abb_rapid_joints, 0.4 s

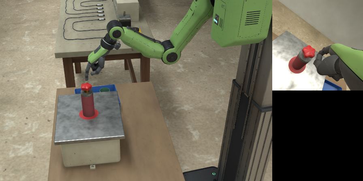R joints 27 5 98 -97 7, 578 -200 371, -14 0 -99, 98 -15 -14, 0, tips 33 78 95, 28 109 122, 5 40 64, -10 38 59. Torso joints 863. Base. Camera 777 1158 1170, -22 -81 -55, -96 26 0
MoveAbsJ [27.4,5.1,98.0,-96.7,6.8], vmax, fine, tool0;
g_MoveTo 0.0;
Set_thumb [33.2,78.3,94.7];
Set_index [28.4,109.0,121.9];
Set_middle [5.4,40.1,64.1];
Set_ring [-9.7,37.5,58.9];
Set_torso [863.0];
Set_base [0.0,0.0,0.0];

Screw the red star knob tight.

MoveAbsJ [28.4,5.6,95.9,-95.4,7.4], vmax, fine, tool0;
Set_thumb [33.8,78.5,95.2];
Set_index [28.4,109.3,121.8];
Set_middle [5.4,39.3,64.7];
Set_ring [-9.6,36.9,59.4];
